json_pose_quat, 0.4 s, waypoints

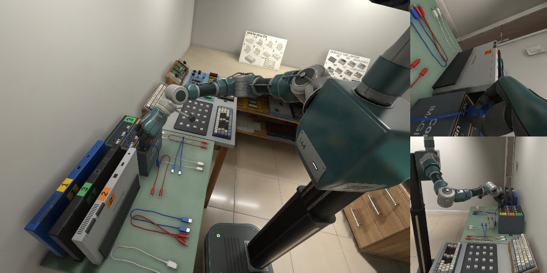R 572 -187 173, 52 3 -85, 19 97 15, 1, tips 15 36 123, 16 59 125, 7 45 63, -10 43 56, -22 42 51. Base. Camera 440 328 716, -14 -72 -68, -99 4 16
{"arm": {"position": [0.572, -0.187, 0.173], "rotation": [0.269, 0.113, 0.955, 0.046], "gripper": 0.001, "thumb": [0.015, 0.036, 0.123], "index": [0.016, 0.059, 0.125], "middle": [0.007, 0.045, 0.063], "ring": [-0.010, 0.043, 0.056], "little": [-0.022, 0.042, 0.051]}, "base": [0.000, 0.000, 0.000]}

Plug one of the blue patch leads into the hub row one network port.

{"arm": {"position": [0.571, -0.187, 0.162], "rotation": [0.260, 0.143, 0.955, -0.001], "gripper": 0.000, "thumb": [0.020, 0.066, 0.109], "index": [0.023, 0.027, 0.108], "middle": [0.007, 0.045, 0.062], "ring": [-0.010, 0.044, 0.056], "little": [-0.021, 0.041, 0.051]}}
